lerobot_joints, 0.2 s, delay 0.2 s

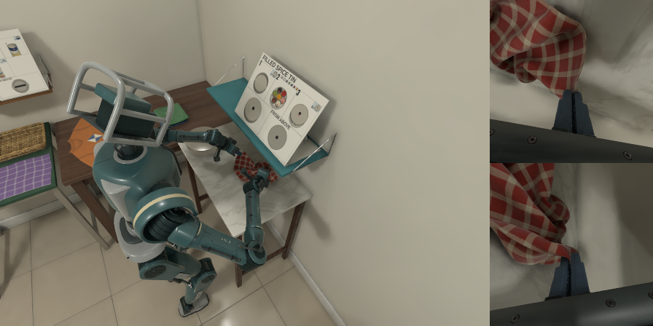R joints 47 33 -72 99 13 -39 144, 560 -25 97, 73 48 -49, 46 19 87, 2. L joints 30 36 -44 114 20 -81 61, 512 174 93, 61 -3 -79, -15 98 -15, 2. Torso joints 427. Base. Camera 47 -676 1084, 34 58 -74, 87 -50 1
{"right_j1.pos": 46.6, "right_j2.pos": 32.5, "right_j3.pos": -71.7, "right_j4.pos": 99.4, "right_j5.pos": 13.0, "right_j6.pos": -38.5, "right_j7.pos": 143.9, "right_grip.pos": 2, "left_j1.pos": 30.0, "left_j2.pos": 35.7, "left_j3.pos": -44.1, "left_j4.pos": 113.6, "left_j5.pos": 19.8, "left_j6.pos": -81.1, "left_j7.pos": 61.2, "left_grip.pos": 2, "t1.pos": 426.7, "forward.pos": 0.0, "left.pos": 0.0, "turn_left.pos": 0.0}

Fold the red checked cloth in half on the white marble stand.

{"right_j1.pos": 40.4, "right_j2.pos": 37.5, "right_j3.pos": -67.4, "right_j4.pos": 117.0, "right_j5.pos": -2.4, "right_j6.pos": -57.4, "right_j7.pos": 150.6, "right_grip.pos": 0, "left_j1.pos": 21.4, "left_j2.pos": 36.8, "left_j3.pos": -33.9, "left_j4.pos": 123.6, "left_j5.pos": 9.8, "left_j6.pos": -77.6, "left_j7.pos": 80.4, "left_grip.pos": 0, "t1.pos": 426.8, "forward.pos": 0.0, "left.pos": -0.2, "turn_left.pos": 0.0}
